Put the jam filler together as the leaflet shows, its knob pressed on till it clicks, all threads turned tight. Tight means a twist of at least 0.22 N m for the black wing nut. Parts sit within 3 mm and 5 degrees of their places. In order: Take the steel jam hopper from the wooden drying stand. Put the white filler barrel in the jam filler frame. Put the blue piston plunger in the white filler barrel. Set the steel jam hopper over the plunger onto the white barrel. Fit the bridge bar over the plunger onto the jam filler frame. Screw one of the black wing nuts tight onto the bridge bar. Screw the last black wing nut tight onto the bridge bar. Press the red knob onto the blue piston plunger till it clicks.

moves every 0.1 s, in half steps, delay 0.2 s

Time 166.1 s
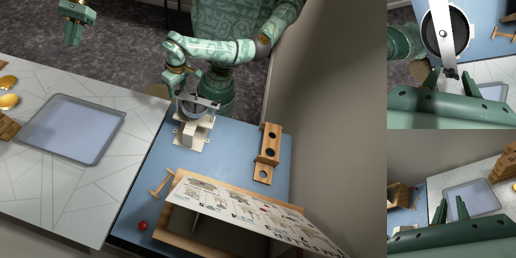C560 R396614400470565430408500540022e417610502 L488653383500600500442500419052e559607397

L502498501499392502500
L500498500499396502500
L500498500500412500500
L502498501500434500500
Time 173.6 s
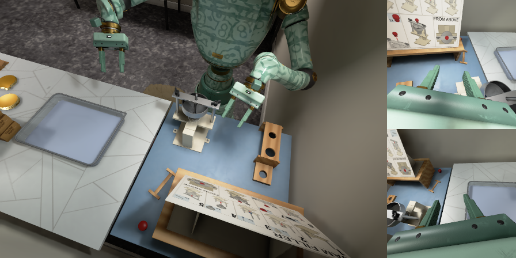C560 R428634389500564423400500500056e420622498 L538644343453564439421500561056e623644399

Re492514493 Le497516486
Re492516493 Le496516484
Re492518490 Le495518481
R501496503e492520490 Le493520480
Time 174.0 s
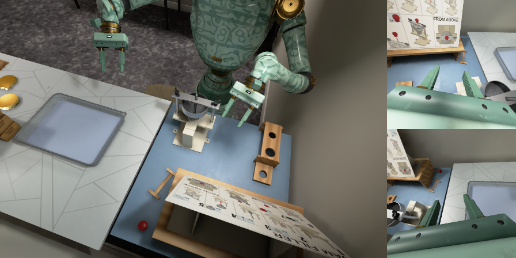C560 R428634389500564423400500500056e418626496 L538644343453564439421500561056e621648395

Re491522488 Le493520477
R502496501499498502500e491522488 L502496501e492520474
Re490524485 Le492520474
R502498501e490524485 Le490518473
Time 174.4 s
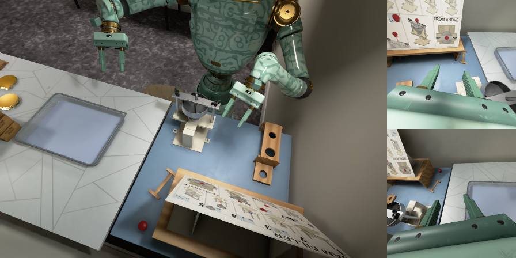C560 R428634389500564423400500500056e416630494 L538644343453564440421500561056e620652390

R501498503e490524485 Le491516472
Re491524483 L500498500e491516472
Re491522483 Le491514472
Re490522482 Le491512472
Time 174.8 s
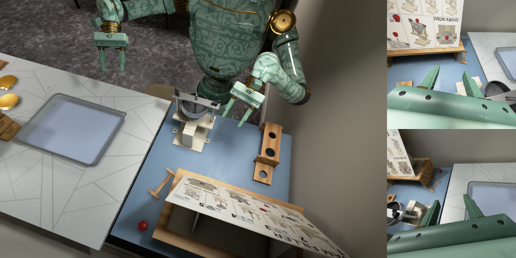C560 R428634389500564423400500499056e415634492 L538644343453564440421500561056e618655386

Re490522482 Le492512470
R501498503e491524480 L500498500e492510470
Re491524480 Le494508471
Re492522479 Le493508473
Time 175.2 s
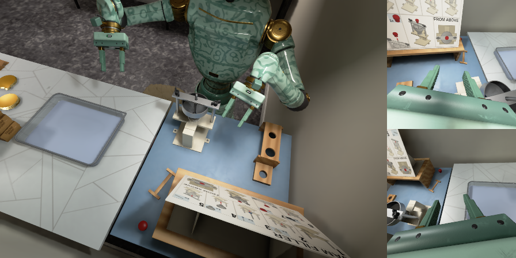C560 R428634389500564423400500499056e412640487 L538644343453564440421500561056e616658379

Re492522479 L502498501e495506474
R502500501e492520479 Le495504474
Re492520479 Le495504474
Re493520477 Le495504474
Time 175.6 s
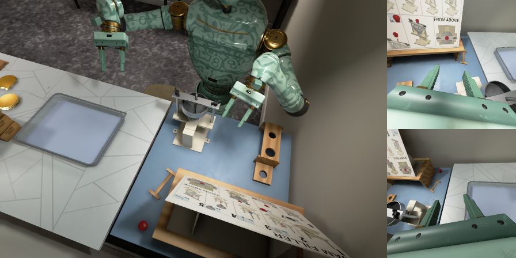C560 R428633389500564423400500499056e411644484 L538644343453564440421500561056e615659374

R501498503e493520477 Le496502476
Re493518477 Le497502477
Re493518477 Le496500479
R502500501e493518477 L500500500e496500479
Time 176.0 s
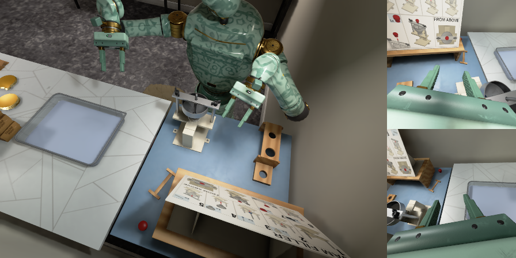C560 R428634389500564423400500500056e409648479 L538644343453564440421500561056e614660369

Re494518475 Le496502479
Re494518475 Le495502481
Re496516476 Le496500484
Re496514479 L502498501e498502485
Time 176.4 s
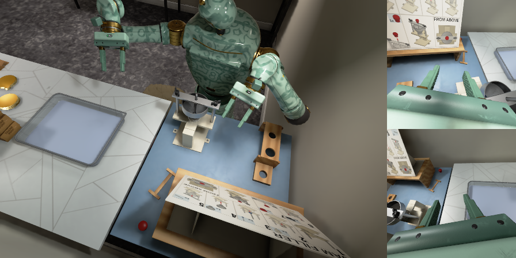C560 R428634389500564423400500500056e408652474 L538644343453564440421500561056e613660365

R502500501499500502500e497514482 Le497502486
Re496512484 Le496502488
R501500503e498510485 L500500500e496502491
Re498508487 Le497502493
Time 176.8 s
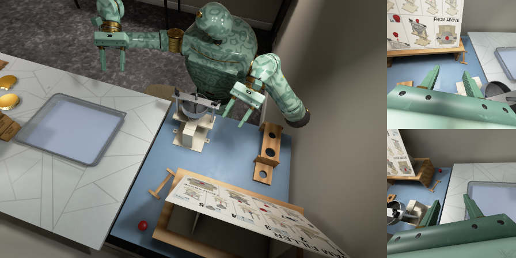C560 R428634389500564423400500500056e407655469 L538644343453564440421500562056e612660361

Re499506490 Le497502493
hold
Re500506493 Le498502496
R502500501
